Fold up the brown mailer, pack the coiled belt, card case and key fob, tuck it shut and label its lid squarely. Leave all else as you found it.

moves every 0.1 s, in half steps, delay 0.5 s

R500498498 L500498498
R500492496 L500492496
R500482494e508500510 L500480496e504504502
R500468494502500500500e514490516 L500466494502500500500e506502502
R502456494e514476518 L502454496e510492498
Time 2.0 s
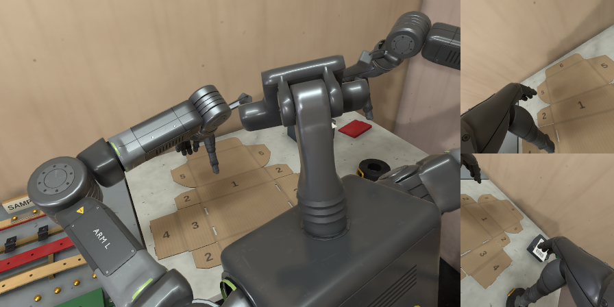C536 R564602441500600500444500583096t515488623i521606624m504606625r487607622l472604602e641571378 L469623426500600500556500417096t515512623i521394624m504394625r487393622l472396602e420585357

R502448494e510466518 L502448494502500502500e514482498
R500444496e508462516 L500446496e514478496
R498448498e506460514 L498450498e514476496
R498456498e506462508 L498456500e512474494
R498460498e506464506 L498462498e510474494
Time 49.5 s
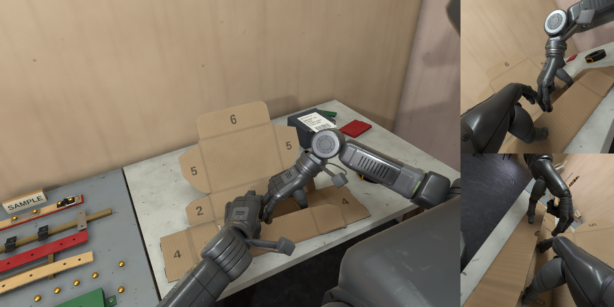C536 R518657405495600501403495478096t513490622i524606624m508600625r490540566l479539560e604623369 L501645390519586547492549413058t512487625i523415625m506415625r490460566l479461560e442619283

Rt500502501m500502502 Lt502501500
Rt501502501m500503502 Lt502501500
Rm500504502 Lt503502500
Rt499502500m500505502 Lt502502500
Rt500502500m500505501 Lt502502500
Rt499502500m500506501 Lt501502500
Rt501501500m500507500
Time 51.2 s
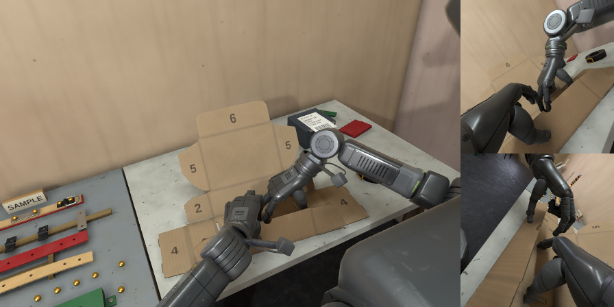C536 R518657404497600501403497477096t510492622i524606624m506613625r490540566l479539560e604623369 L500645390519586548491550414064t516494624i523415625m506415625r490460566l479461560e442619283

Rm501488503 Lt498496500
Rm501487503 Lt497496500
Rm501486503
Rt503502501m501485503
Rm501484503 Lt497495500
Rm501483503
Rt501503501m501482503
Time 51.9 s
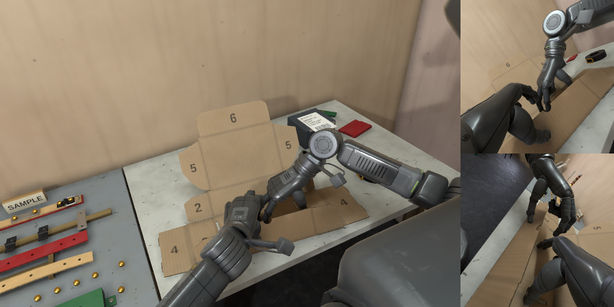C536 R518657404497600501403498477096t510490622i524605624m506612624r490540566l479539560e604623369 L500645390519586547492550414064t516493624i523415625m506415625r490460566l479461560e442619283

Rt503503501m501481503 L503500495502500500500t497498500i500497500m500497500
Rt501503501m501480503 L514486466508500500500
Rt503503501m502479503 L519478439513500499500t497499500
Rt502503501i500502499m501479503 L511486423515500499500t499500500
Rt503503501m501481503 L495498419513498499500t501502500
Ri500501500m500483503 L471508424506494499500t502503500e492488406
Rt500504501i500499500 L451510434498490500500
Rt501504501m500485503 L436506445488488499500
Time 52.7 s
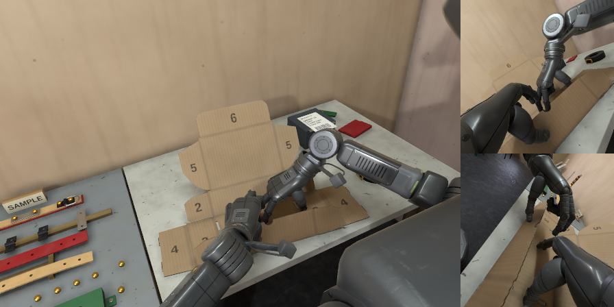C536 R517657404497600501403497477096t510489621i524605625m506611624r490540566l479539560e604623369 L501644387519585549492551415065t514492624i523413625m506412625r490460566l479461560e442620280

Rt502504502 L429504452482488500500t501501500
Rt503504502m500486503 L423502457479488502500
Rt500504502m500486504 L432502463482490500500
Rt501504501 L462500479490494500500
Rt502504501m499487503
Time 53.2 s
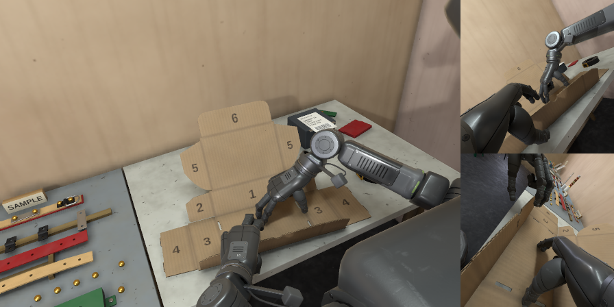C536 R518657404496600501403496477096t512488621i524607624m507605625r490540566l479539560e604623369 L497643368517581556495558418067t514494624i523412625m506412625r490460566l479461560e441619258

Rt501504501
Rt500504501m499488502 L501500504
Rt501503501 L499502504t500501500i500499500m500499500
R510528500498500489500t502503501m499489502 L494504517498500502500t500503500i500497500m500497500
R510528500498500491500t505503501 L488510538494500501500
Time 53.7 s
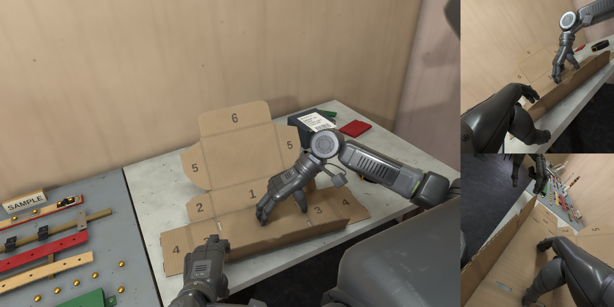C536 R518657404495600501403496477096t512489622i524605624m507604626r490540566l479539560e604623369 L481644356513588546503546411068t515494624i523412625m506412625r490460566l479461560e432604248

R510530500497500495500t500504501m500490502 L483514551
R510530500497500497500t501504501 L482516555494502499500
R512532501497502497500t501504502m500492502 L482514553492502500500
R514532501496500499500t502505502 L482512553492502500500
R514532501496500501500t505505502m500494501 L488510538
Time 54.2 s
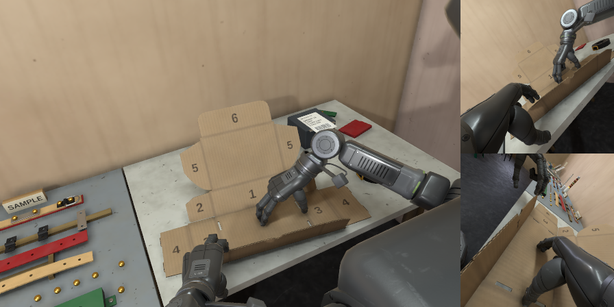C536 R518657404494600501403495477096t512489621i524605624m506604626r490540566l479539560e604623369 L480644358512588545503545411071t515496624i523410625m506410625r490460566l479461560e432604248

Rt501505502m500495501 L494504519
Rt502505502m500496500
Rt503505502m500497500 L502500502
Rt503505502m500497500
Rt506505502m500498500 L497498512498498500500e495494511
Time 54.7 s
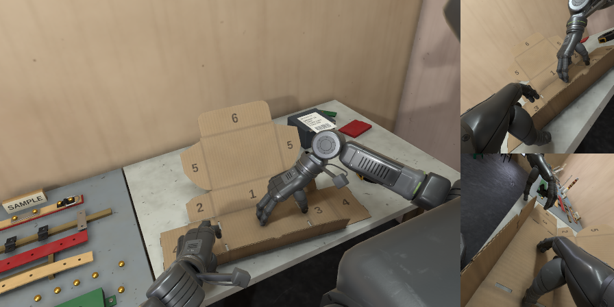C536 R517657404493600500403493477096t511487621i524605624m506602627r490540566l479539560e605623369 L475648371513591539502539408073t515497624i523409625m506409625r490460566l479461560e431606261

Rt502505502m500499500 L482492535490488500500
R510532500 L475486560486482499500
Rm500500501 L488482575486488499500
Rt502505502 L508484577486492499500
Rt503505502m500501501 L529492574482492498500
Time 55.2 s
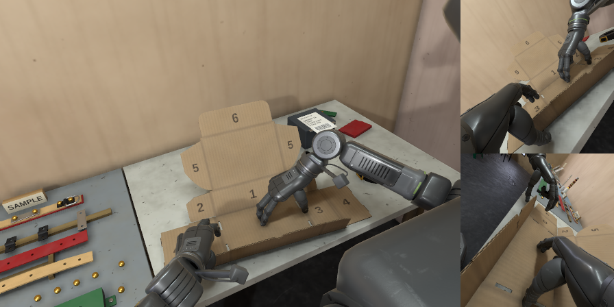C536 R518657404494600501403494477096t511487620i524605624m506603626r490540566l479539560e605624369 L475649371513591539502539408073t515497624i523409625m506409625r490460566l479461560e431607262

Rt504505502 L548506562476490497500t501497500
R510532500t505504502m500502500 L562520544470490496500
Rt506504502 L566528525468490495500t502496500
Rt501505502m499503500 L565530502474492496500e536514551
Rm499504501 L552524487484494499500t502498501e524512524
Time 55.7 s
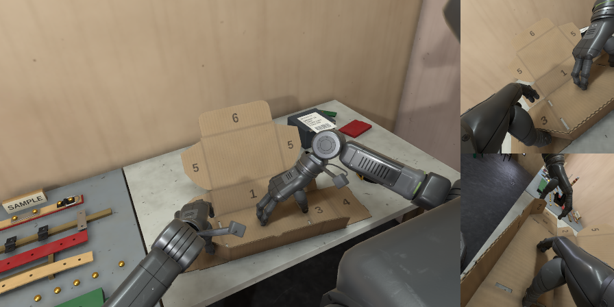C536 R518657404494600501403494477096t511488621i524605624m506603625r490540566l479539560e605623369 L473646386511595530512528405076t514499624i523409625m506409625r490460566l479461560e431607278

Rt501505502 L529514488
Rt503504502m499504501
Rt503504502m499505500 Lt502501500
Rt506504502 Lt502502500
Rt502504502 Lt501503500
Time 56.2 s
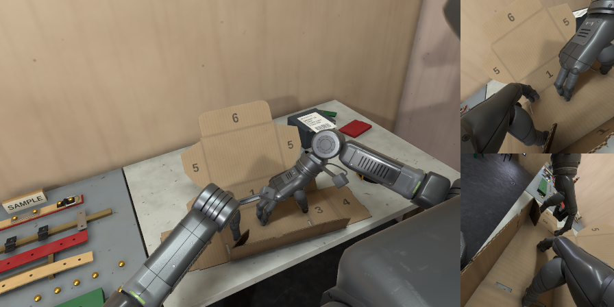C536 R518657404494600501403495477096t512488621i524605624m507604625r490540566l479539560e605623369 L488651392513599508520505402071t514495624i523409625m506409625r490460566l479461560e441612299

hold
Rt505504502 L502502502
Lt500503499
Rt502505502
Rt501505502m500501500
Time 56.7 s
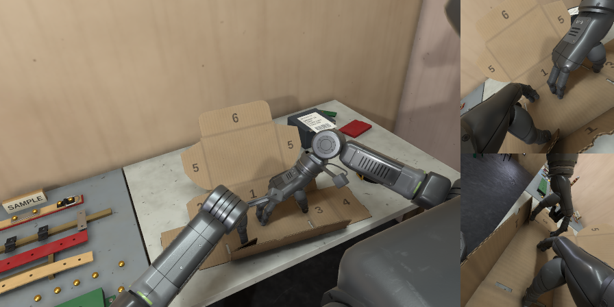C536 R518657404494600501403495477096t512488621i524605624m506607626r490540566l479539560e605623369 L490652390513599506521503402071t516495625i523409625m506409625r490460566l479461560e443613300

Rt502505502m500501499
Lt499502500
Rt505505502m500500499
Rt502505502
Rt505505502
Rm500500501 Lt499501500
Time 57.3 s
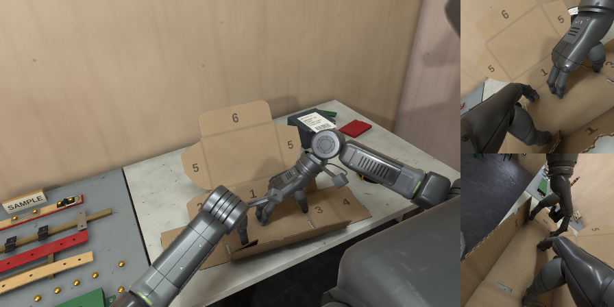C536 R518657404495600501403495477096t511488621i524605624m506608626r490540566l479539560e605623369 L490652390513599506521504402073t516497624i523409625m506409625r490460566l479461560e443613299

Rt502506502
Rt505505502m500499501
Rt501506502m500499501
Rt502506502
Rt503505502 Lt499500500
Rt501506502m500498501
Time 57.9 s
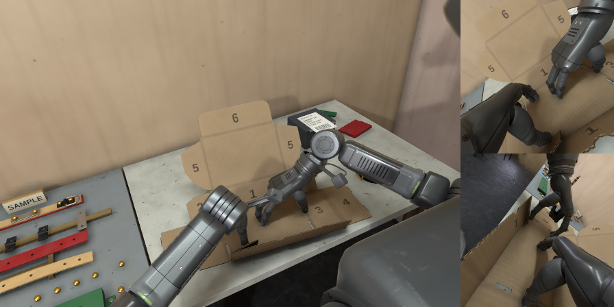C536 R518657404495600501403496477096t512488621i524605624m506608624r490540566l479539560e604623369 L490652390513599506521503402074t515498624i523409625m506409625r490460566l479461560e443613299

L499500504t500501500i500499500m500499500
Rt502506502 L479492512500504500500t500508500i500493500m500493500
Rt503506503 L448482523500510500500t500510499i500493500
Rt505505502 L426476513t500510499m500494500
Rt502506502m500497501 L421478489500504500500t501504499i500498500
Rt502506502m500497501 L419486476497504497500t501500500
Rt503506503 L412492481493506494500t500497501
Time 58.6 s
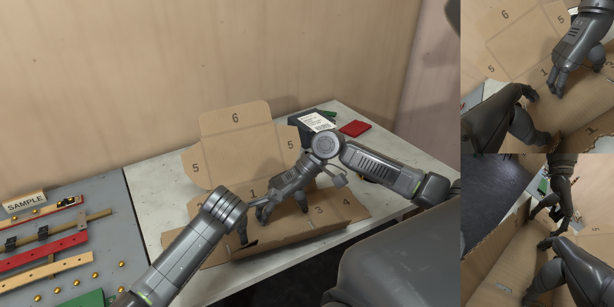C536 R518657404495600501403495477096t511488621i524605624m506607625r490540566l479539560e604623369 L490652390513599506521503402074t514497624i523409625m506409625r490460566l479461560e443613299

Rt505506503 L408496488490508492500t500498501
Rt501507503 L410498493488510491500
L417504505486508491500
Rt503507502 L430512522485504493500
Rt501507502m501497501 L451524547485500495500
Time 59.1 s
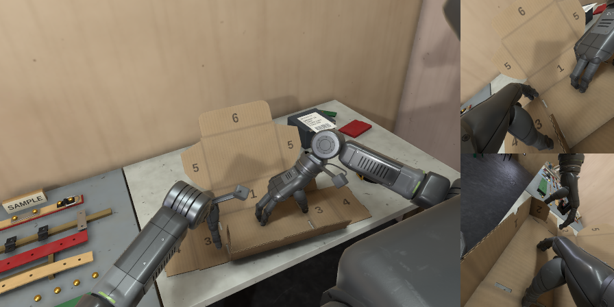C536 R518657404495600501403495477096t512487621i524605624m506607625r490540566l479539560e604623369 L473648390514599505515503401091t515507624i524401625m506401625r490460566l479461560e434606293

Rt503507502 L470532571486496499500e531496583
Rt502507503 L494528564490496500500
Rm501496501 L515516542
Rm500496501 L534508522
Rt502507502 L544502514500500502500
